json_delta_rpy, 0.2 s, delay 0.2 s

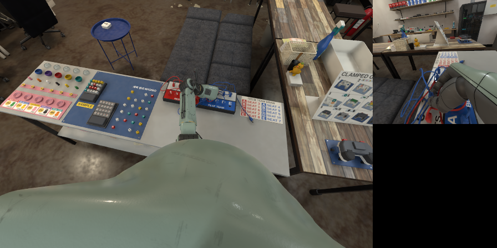R 776 0 69, 64 -4 -77, -10 -99 -3, 1, tips 20 40 149, 24 67 151, 8 54 76, -13 51 66. Base. Camera 91 15 848, 46 10 -88, 23 -97 0

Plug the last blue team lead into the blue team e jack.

{"arm": {"position": {"x": -0.3, "y": 1.7, "z": -1.0}, "rotation": {"roll": 0.1, "pitch": 0.0, "yaw": -0.3}, "grip": 0.00}}
